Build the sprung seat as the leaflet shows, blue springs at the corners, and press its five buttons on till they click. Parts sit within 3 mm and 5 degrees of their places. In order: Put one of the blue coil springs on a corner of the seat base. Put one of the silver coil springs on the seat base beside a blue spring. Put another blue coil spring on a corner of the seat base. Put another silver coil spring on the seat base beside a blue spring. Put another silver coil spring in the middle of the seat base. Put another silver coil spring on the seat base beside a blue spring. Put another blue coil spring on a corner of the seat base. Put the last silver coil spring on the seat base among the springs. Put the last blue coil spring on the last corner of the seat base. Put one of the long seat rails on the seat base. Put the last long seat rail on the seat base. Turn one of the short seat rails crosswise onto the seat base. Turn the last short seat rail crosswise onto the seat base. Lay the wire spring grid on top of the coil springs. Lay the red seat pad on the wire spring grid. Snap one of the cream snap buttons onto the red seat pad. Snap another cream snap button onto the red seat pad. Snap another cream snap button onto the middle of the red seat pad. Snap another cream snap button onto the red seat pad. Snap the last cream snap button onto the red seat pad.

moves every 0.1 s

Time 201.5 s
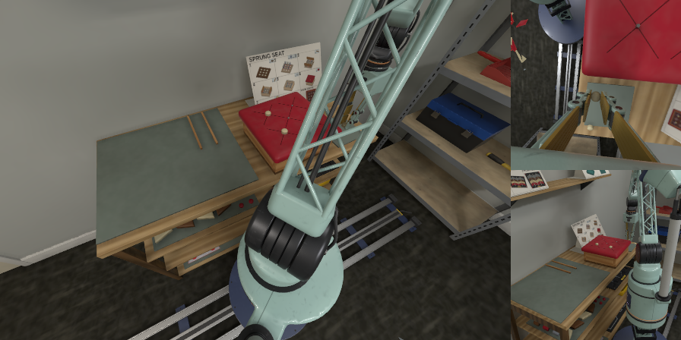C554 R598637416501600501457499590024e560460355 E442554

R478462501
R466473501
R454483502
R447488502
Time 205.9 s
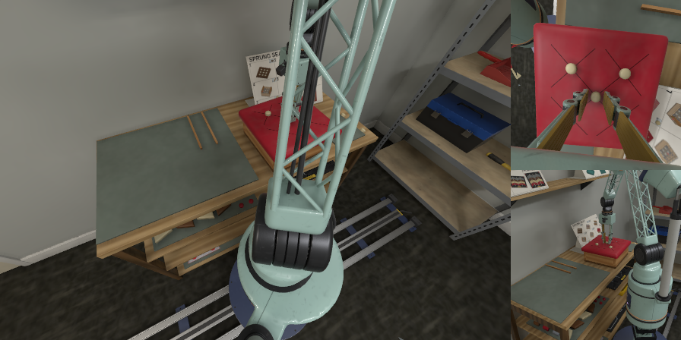C554 R535630418500600500457500590039e524450349 E442554

R502483501
R505476503
R513476507
R523484513
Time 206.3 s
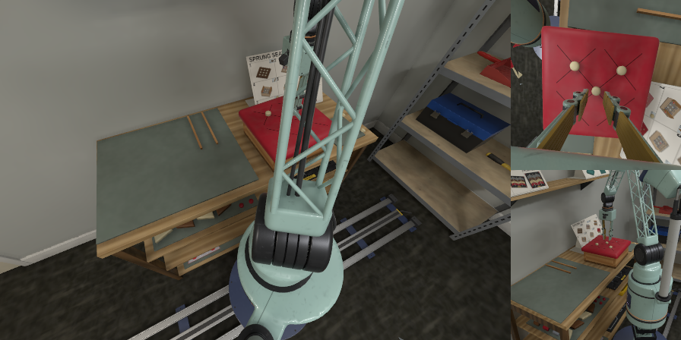C554 R537621420500600500457500590039e525448343 E442554

R534496520
R542505524500499500500
R546512527
R547513526500499499500
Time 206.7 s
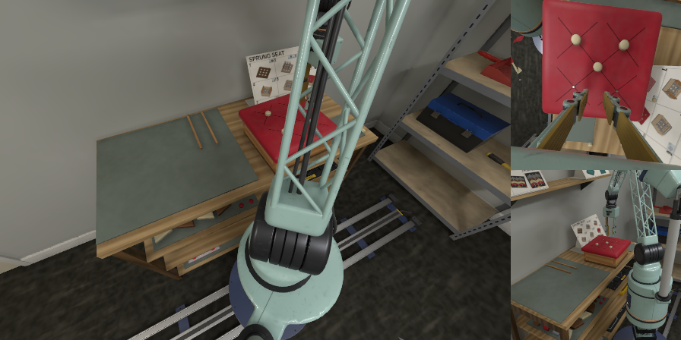C554 R554622429499600500456500590039e533452351 E442554

R547513527
R547513527
R548513527
R548513527501499498500
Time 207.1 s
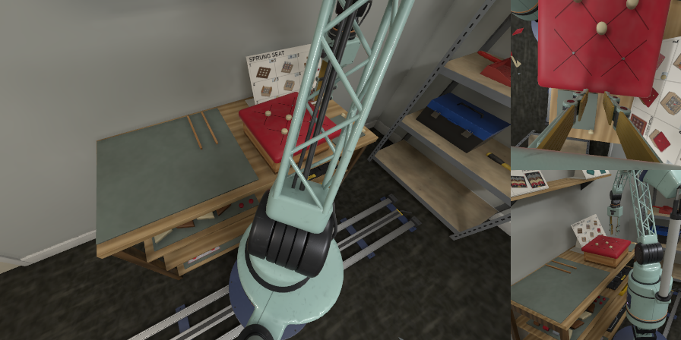C554 R574627440498600499456500590039e545460363 E442554

R548513527
R547513527502499497500
R547513526
R547512527
